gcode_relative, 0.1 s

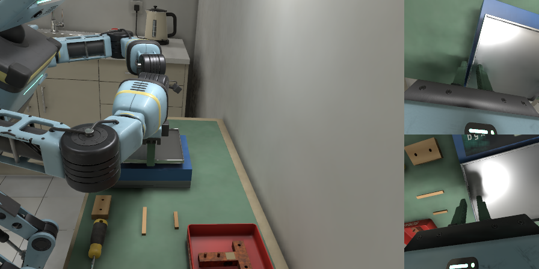R 487 -101 909, 0 0 -100, 1 100 0, 24. L 486 106 909, 0 0 -100, -1 -100 0, 24. Base. Camera 468 -926 1393, 17 88 -43, 99 -14 9

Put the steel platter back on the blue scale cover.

T1 G91 G1 X0.0 Y-0.1 Z1.0 A0.0 B0.0 C0.0 S24.9
T2 G91 G1 X0.4 Y-0.1 Z0.9
